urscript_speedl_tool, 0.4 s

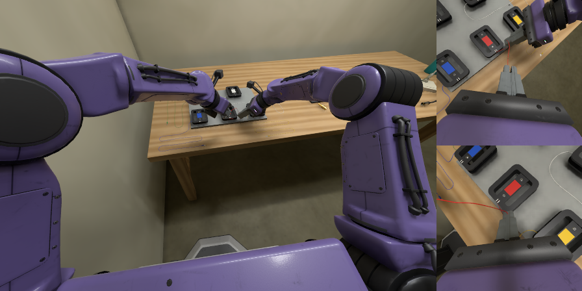R 113 486 566, -58 78 24, 39 1 92, 0. L 34 392 473, 45 77 45, 76 -8 -64, 3. Camera 537, 0 79 61, 100 0 0

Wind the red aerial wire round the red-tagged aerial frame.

speedl(in_tool([0.001, 0.004, -0.002, 0.00, 0.00, 0.00]), a=5) # right
rq_move(255) # right
speedl(in_tool([0.005, 0.000, -0.001, 0.00, 0.02, -0.01]), a=5) # left
rq_move(254) # left
